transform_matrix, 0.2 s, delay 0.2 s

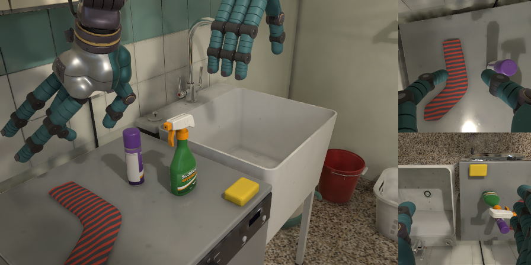R 710 -250 368, 0 0 -100, 0 100 0, 202, tips 0 -119 232, 37 116 235, 0 116 235, -37 116 235. L 952 70 227, 41 -7 -91, -18 -98 0, 68, tips 0 50 232, 37 -164 207, 0 -46 234, -37 -164 207. Camera 283 496 591, 56 -69 -46, -78 -62 -1
right matrix: -1.000 0.000 -0.002 0.710 0.000 1.000 0.001 -0.250 0.002 0.001 -1.000 0.368; gripper: 0.202; thumb: 0.000 -0.119 0.232; index: 0.037 0.116 0.235; middle: 0.000 0.116 0.235; ring: -0.037 0.116 0.235
left matrix: 0.894 -0.180 0.410 0.952 -0.164 -0.984 -0.073 0.070 0.417 -0.002 -0.909 0.227; gripper: 0.068; thumb: 0.000 0.050 0.232; index: 0.037 -0.164 0.207; middle: 0.000 -0.046 0.234; ring: -0.037 -0.164 0.207

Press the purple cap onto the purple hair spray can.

right matrix: -1.000 0.000 -0.001 0.710 0.000 1.000 0.000 -0.250 0.001 0.000 -1.000 0.368
left matrix: 0.897 -0.176 0.406 0.953 -0.162 -0.984 -0.069 0.080 0.412 -0.004 -0.911 0.227; thumb: 0.000 0.050 0.231; middle: 0.000 -0.047 0.234
